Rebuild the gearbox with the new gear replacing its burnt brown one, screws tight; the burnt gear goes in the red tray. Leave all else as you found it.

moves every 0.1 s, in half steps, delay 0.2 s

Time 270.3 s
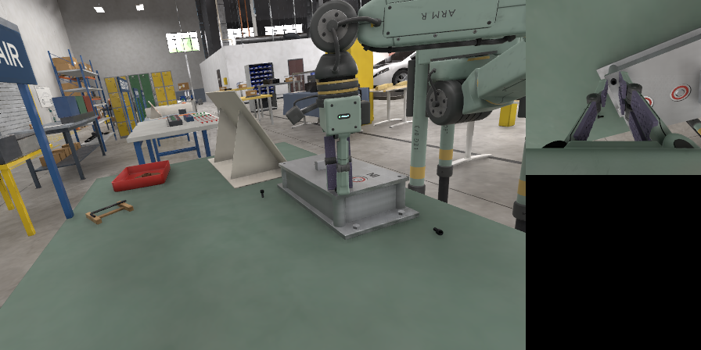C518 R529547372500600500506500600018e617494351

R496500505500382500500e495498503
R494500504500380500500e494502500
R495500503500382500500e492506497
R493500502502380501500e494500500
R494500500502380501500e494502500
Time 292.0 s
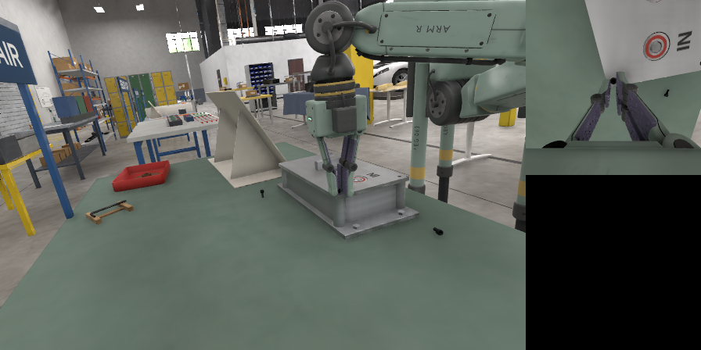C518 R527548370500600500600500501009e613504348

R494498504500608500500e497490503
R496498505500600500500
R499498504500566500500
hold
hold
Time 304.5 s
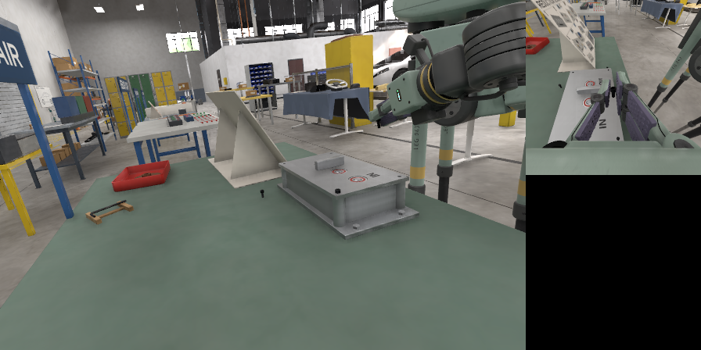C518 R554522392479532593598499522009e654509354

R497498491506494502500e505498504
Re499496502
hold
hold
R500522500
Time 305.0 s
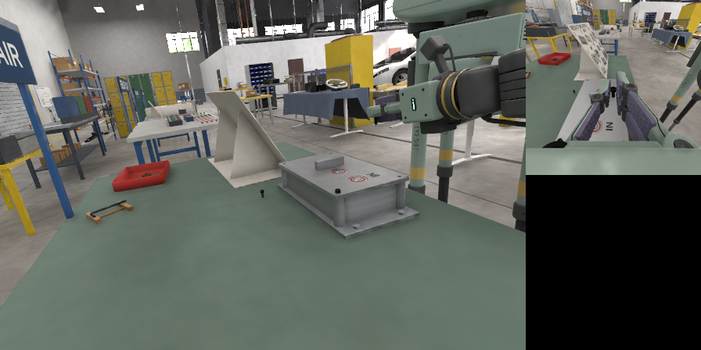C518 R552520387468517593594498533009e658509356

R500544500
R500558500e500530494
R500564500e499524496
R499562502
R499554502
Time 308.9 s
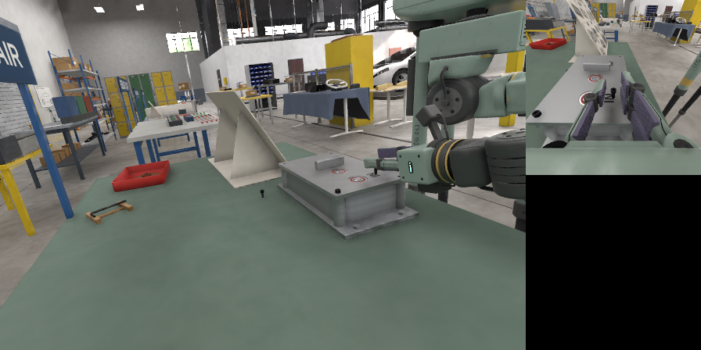C518 R552545387468521593595499533024e657519353

hold
Re501578503
Re496604505
R501500498e491594508
Re484584509
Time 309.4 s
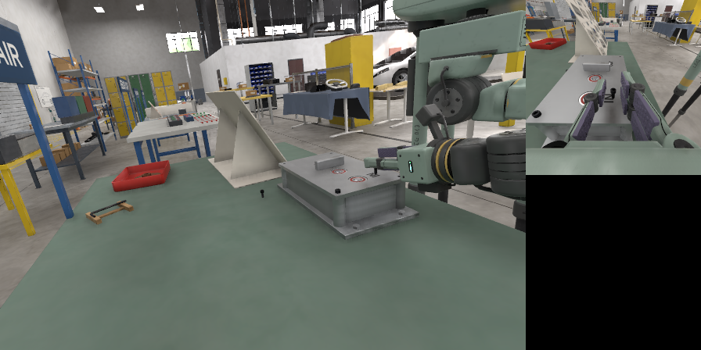C518 R552545387468521593595499532024e658532354

Re479584512
Re475576513
Re470576515
Re465576518
Re462570519
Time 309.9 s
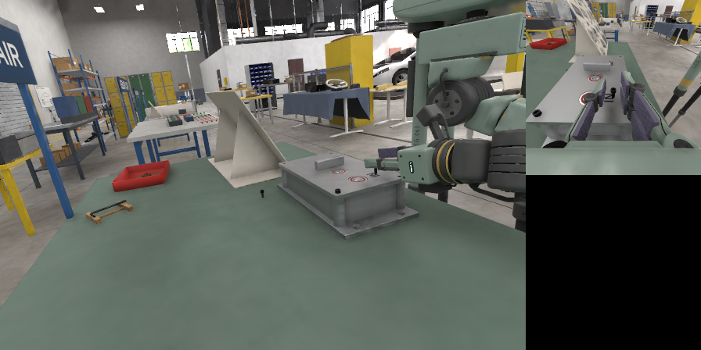C518 R552544387468521593595499533024e654556357

Re455568521
R504500489e465548516
R511498468e487510502
R515486463
R510466472
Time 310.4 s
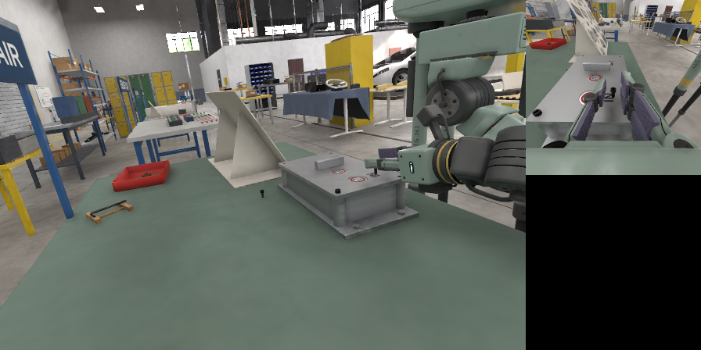C518 R552544386468521593595499533024e644574362

R502460488494496498500
R501468496487486496500
R500476500478470490500
R497482501468456483500
R497486503462448475500
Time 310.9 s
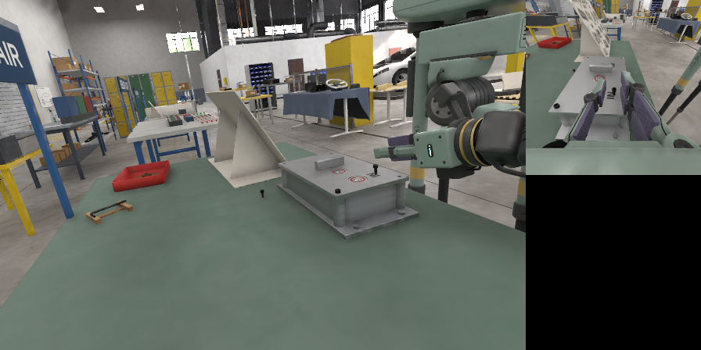C518 R554537380464526590593499537024e646567358

R496486507462444470500
R495488509465446467500
R496492511468444464500
R498494512475446462500
R499496515478446459500e513330511
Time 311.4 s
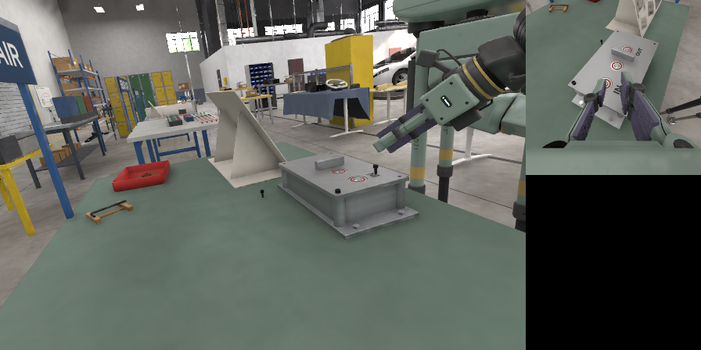C518 R553533381442563551565499576024e664544358

R499496515483446456500e485328514
R499498516488444454500e456340513
R499500516493446453500e427372503
R501498517497446453500e403410488
R500498519501444452500e387444477
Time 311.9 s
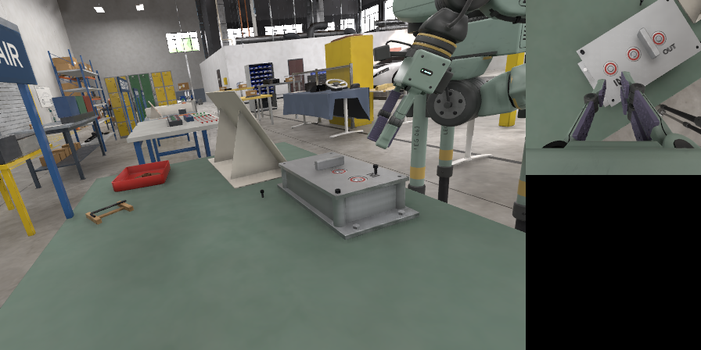C518 R552532385458590509518499598024e663501361

R500500519507446454500e386472474
R499500515508458465500e412490481
R500500506504480482500e459498490
hold
hold
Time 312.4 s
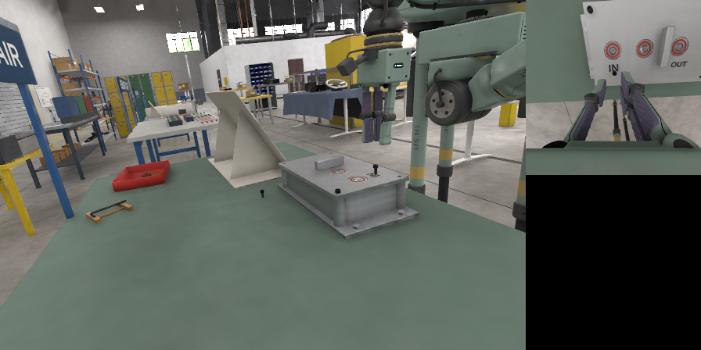C518 R552532390498600500470499596024e636486356

hold
R500522500500502500494
R500542500500506500500
R500542500500508500500
R500526500499508502500
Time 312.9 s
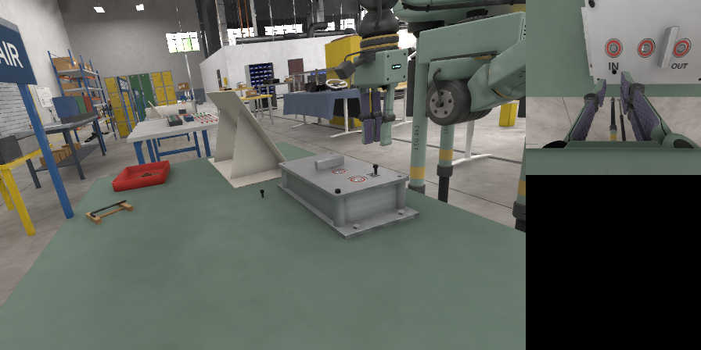C518 R553533390500600500469500595024e635487355

R500514500
R500508500
hold
hold
hold
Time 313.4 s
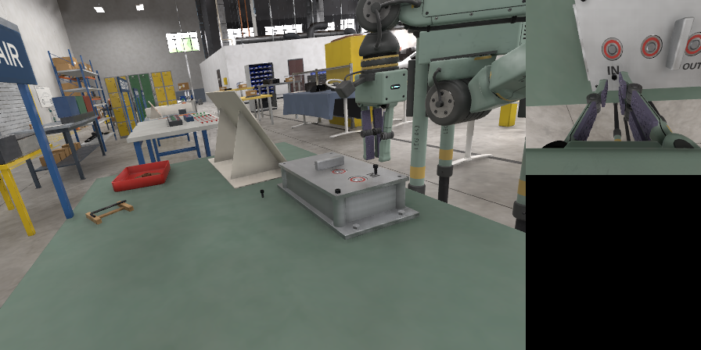C518 R553540390500600500473500596018e635490354

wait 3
R497506501
R497514503
R499516502
R500514500
R500510500
R500508500
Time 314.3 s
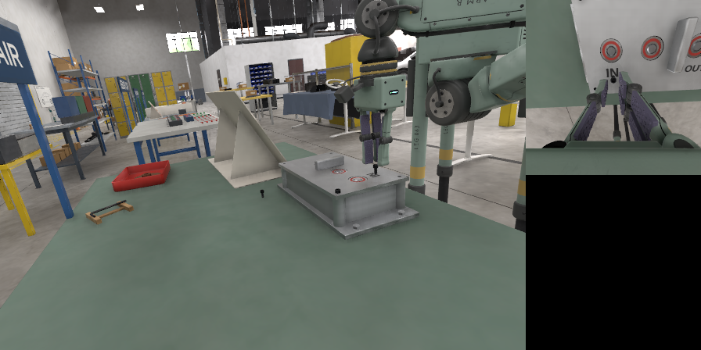C518 R552542390500600500473500596018e634491353

hold
hold
R500500500500500500482
hold
hold
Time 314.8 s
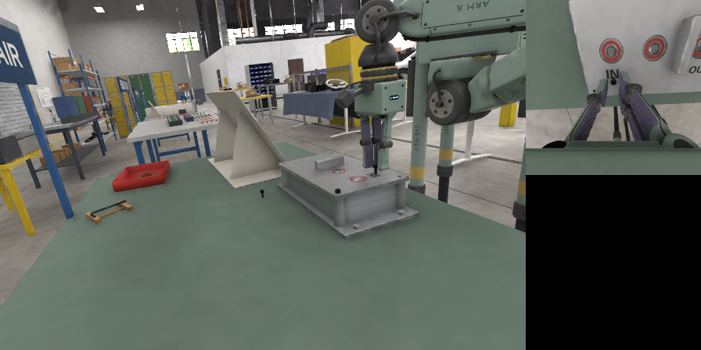C518 R552545390500600500473500596018e635492353

hold
hold
hold
hold
hold
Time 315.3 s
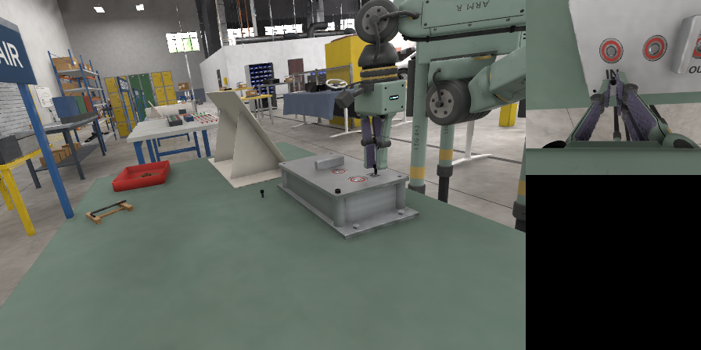C518 R552545390500600500473500596009e635492353

R500488500500490500500
R500478500500472500500e496502499
R505478497500438500500e504500501
R509486492501408498500e511496504
R510492489500396500500e514502503
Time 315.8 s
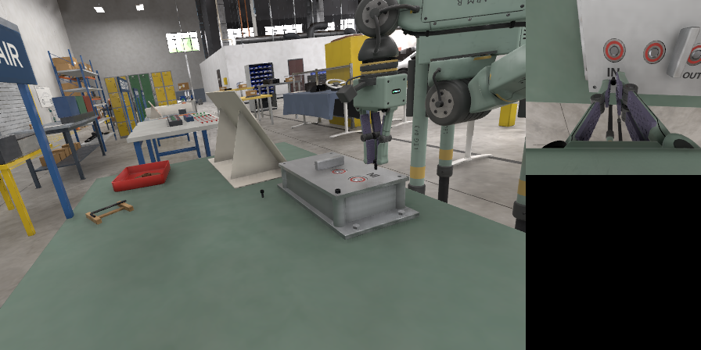C518 R552542390499600500458500591009e634491353

R511496487500390500500e520498504
R513500487500390500500e520500504
R513500487500392500500e523494508
R513500487500392500500e523496508
R513500487500392500500e516506501
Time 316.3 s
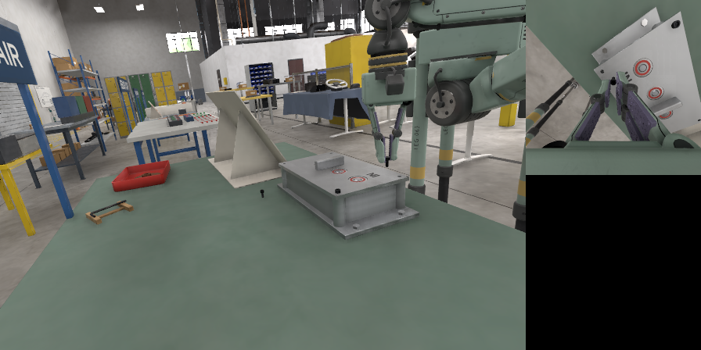C518 R555540387500600500401500515009e639491355

R510504491500402500500e515498505
R506506494500420500500e516478516
R505506497500452500500
R503504499
hold
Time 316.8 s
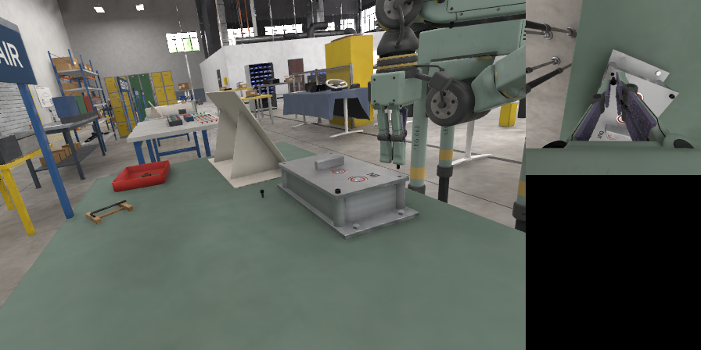C518 R558541384500600499426499433009e644489357

hold
R502500501500500500500
hold
R500500500
hold
hold
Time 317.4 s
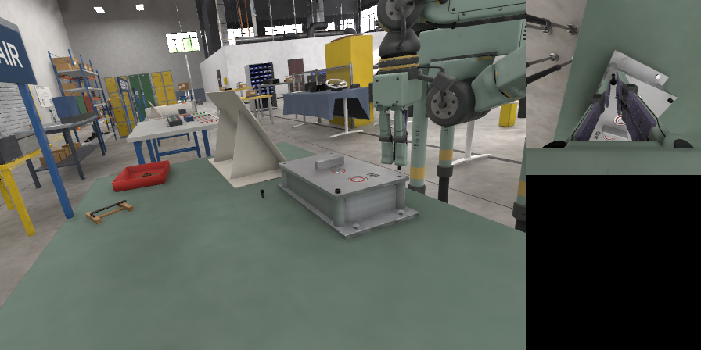C518 R558541384500600500427500431009e645488358

hold
R500506500
R500512500501498498500
R500514500
R500510500
R500508500
R501508498
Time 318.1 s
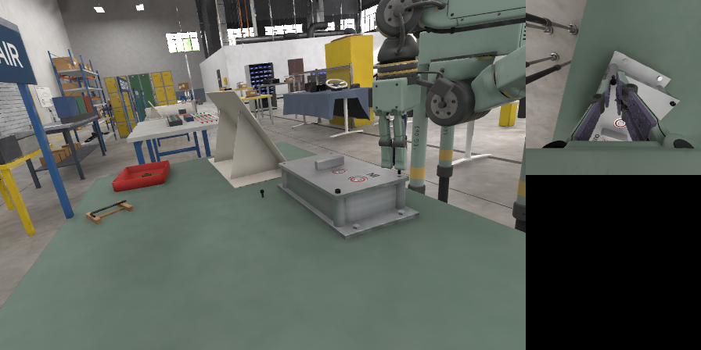C518 R558543384501600500428500431009e644488357

R500508500
R500506500
R500504500
hold
hold
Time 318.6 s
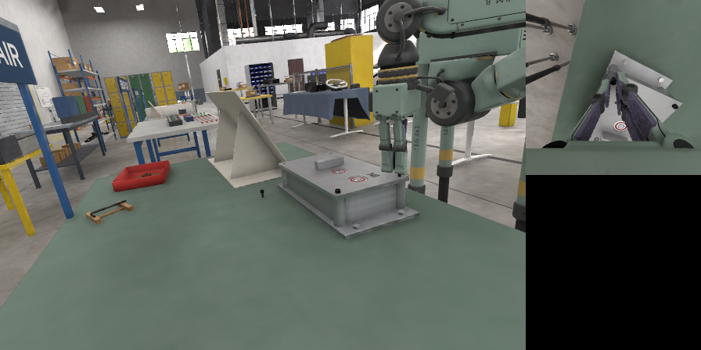C518 R558546384501600500428500431009e644489357

hold
R500504500
R500506500
R500506500
R500506500500508500500
R504504501500550500500
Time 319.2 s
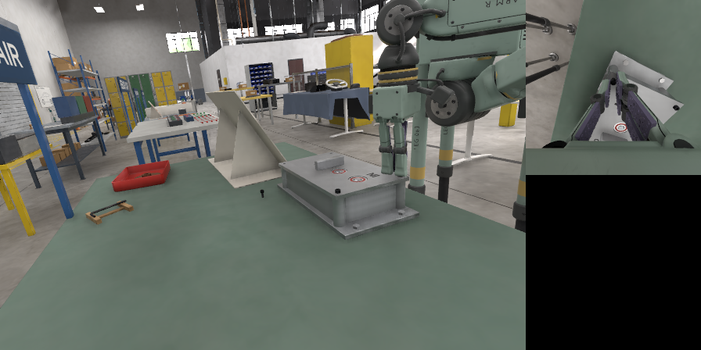C518 R558547384501600500428500431009e644489357

R506500502500594500500e492558472
R508500503500614500500
R508500501500618500500
R507500498500620500500e498536487
R508500496500618500500e509508499
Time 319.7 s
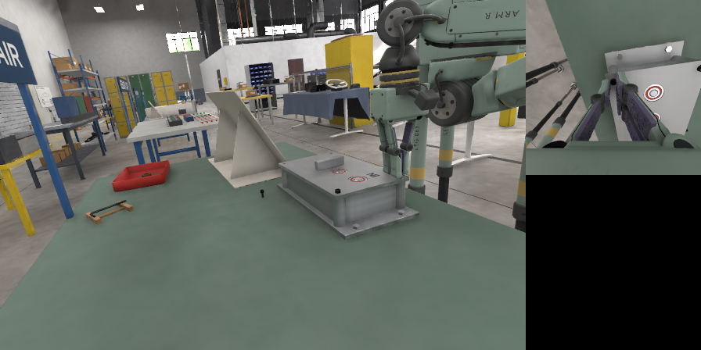C518 R559547384500600500400500495009e643499352

R506500496500616500500e507510498
R506500494500616500500e504508501
R504500493500620500500e506502502
R503500492498620499500e503506499
R501500492498618499500e502498501
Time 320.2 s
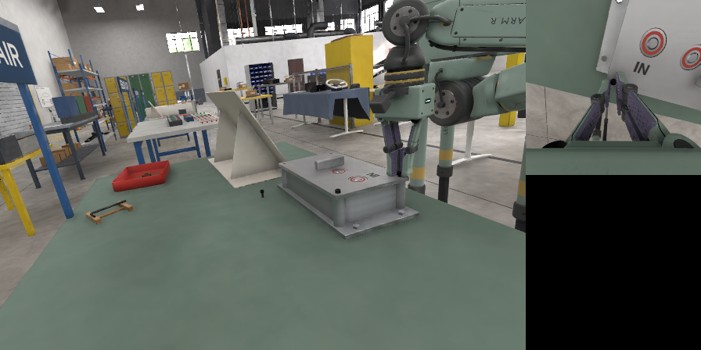C518 R561547384500600500452500588009e643505351

R501500492498618499500e505492504
R498500493498616499500e505488504
R496500492498618499500e497494501
R496500494500618500500e499492502
R495500496500616500500e499488504
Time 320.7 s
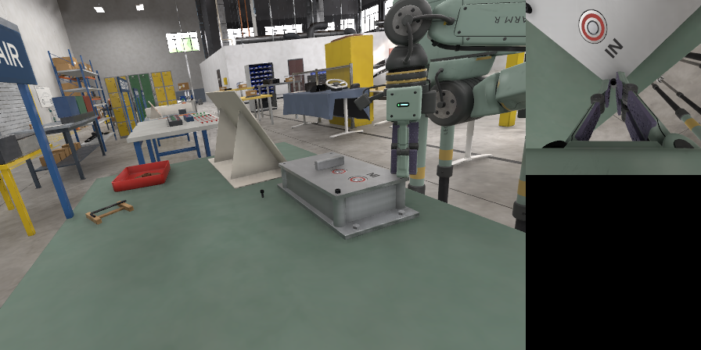C518 R561547382500600500559500581009e644505351

R493500496498618499500e494498498
R492500497498620499500e492498497
R494500500500620500500e497490501
R493500502500616500500e495502496
R495500503499616502500e492502499
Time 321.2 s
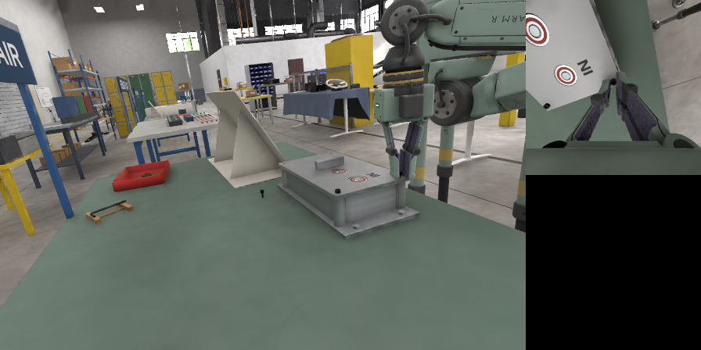C518 R559547381500600500598500482009e642504351

R494500504500620500500e498494499
R496500505500618500500e492502497
R498500506500610500510
R499500504500568500509
R499502502500524500500
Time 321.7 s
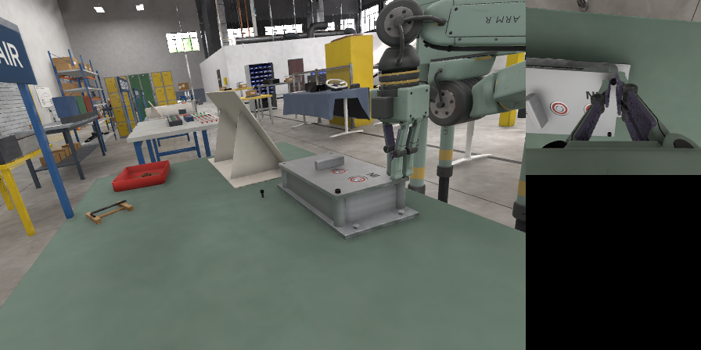C518 R558547382500600500528500404009e641504350

R500500500
hold
hold
hold
R501500498500450500500e513470511
R502498494500400500500
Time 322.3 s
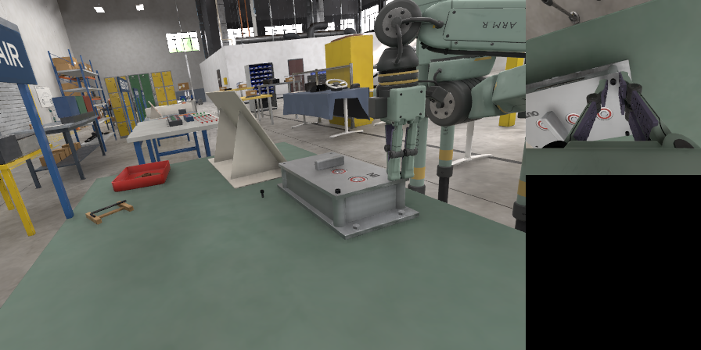C518 R558547383500600500508500400018e639508349

R504498493500384500500
R504500495499382502500
R503500497499382502500e517466518
R505500497500382500500e513480511
R507500498502382501500e510490508
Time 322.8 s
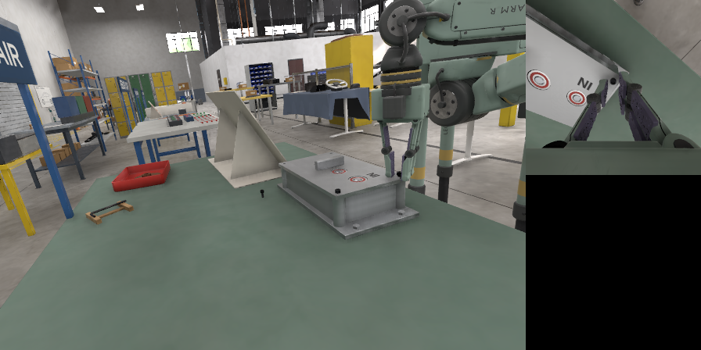C518 R559547381500600500585500447018e644496354

R506500500502380501500e509500503
R506500502500382500500e506504500
R506500502500380500500e507496504
R505500504500382500500e507492504
R506500506500382500500e504492506
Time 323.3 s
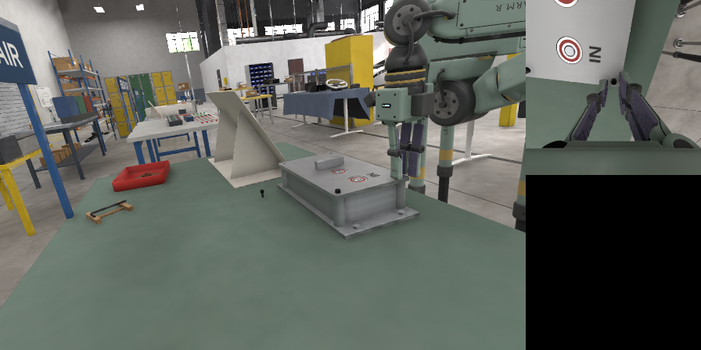C518 R560547381500600500585500553018e646493356

R504500506500382500500e502490507
R501500504500382500500e499498502
R498500506500380500500e496506494
R498500506500382500500e496498499
R498500506500382500500e496496501
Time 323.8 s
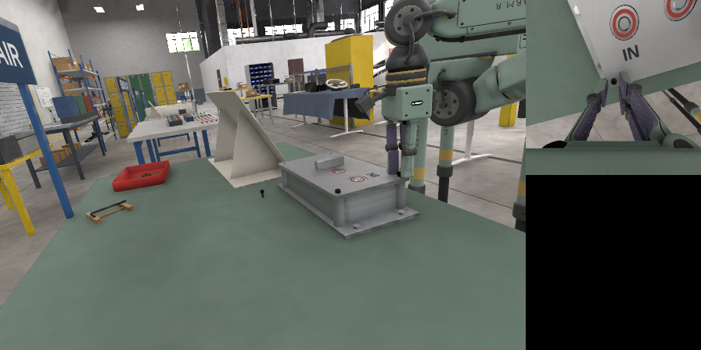C518 R561547383500600500489500599018e648491357

R498500506500384500500e495504496
R494500504502384501500e493506496
R492500504500382500500e491502495
R493500502500380500500e489506494
R494500500500380500500e495502496
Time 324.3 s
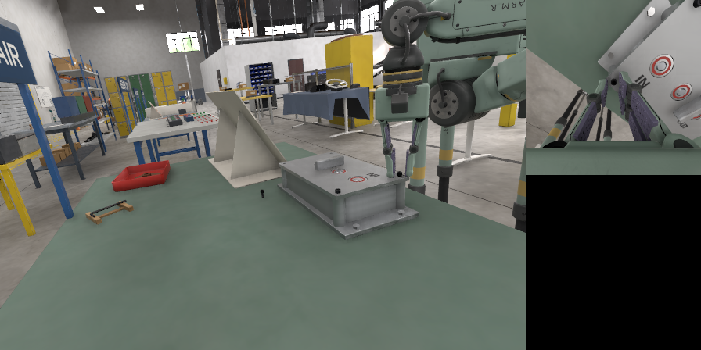C518 R560547384500600500406500535018e646492356

R494500498500382500500e495502496
R494500498500390500482e498486506
R496500499500426500500
R498498499500470500500
hold
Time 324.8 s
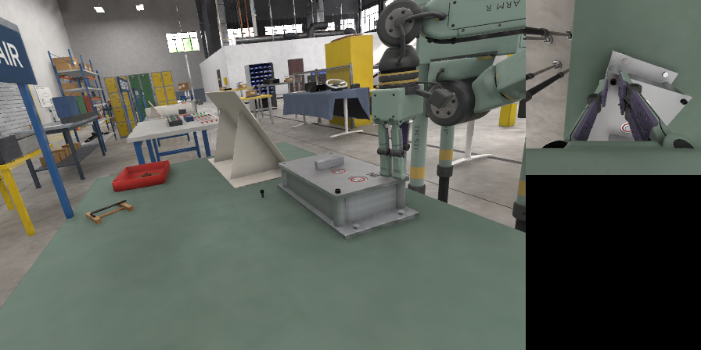C518 R558547384500600500424500435015e644491356

hold
hold
R502500501500506500500
R504500501500546500500
R506500502500592500500
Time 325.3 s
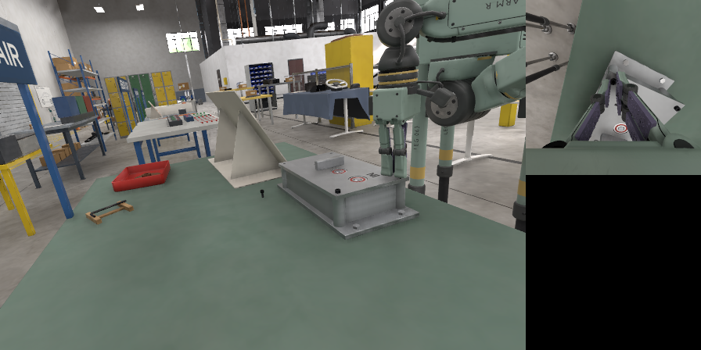C518 R558547384500600500428500431009e645489357

R506500500500614500500e485568470
R506500500500618500500
R507500498500616500500e494536487
R508500496500616500500e504508499
R506500496500618500500e505510497
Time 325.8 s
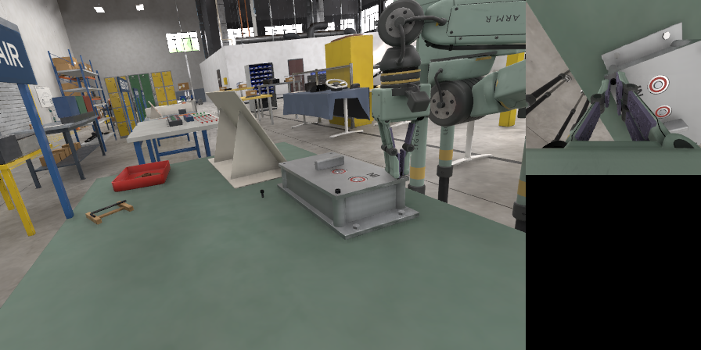C518 R559547384500600500400500504009e642502351

R506500494500618500500e504508499
R504500493500618500500e506504500
R503500492498620499500e504502499
R501498492498618499500e504496501
R499498491500618500500e508494503
